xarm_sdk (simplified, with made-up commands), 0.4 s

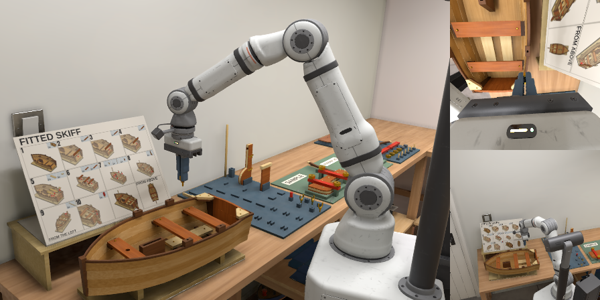R 577 5 226, 0 0 -100, 94 -35 0, 4. Camera 46 1097 698, 33 -89 -30, -93 -36 4
arm.set_servo_cartesian([576.9, 4.6, 226.3, -179.8, 0.2, 69.4])
arm.set_gripper_position(28)

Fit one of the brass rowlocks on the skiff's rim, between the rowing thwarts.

arm.set_servo_cartesian([601.1, 40.0, 204.6, -180.0, 0.1, 65.6])
arm.set_gripper_position(0)
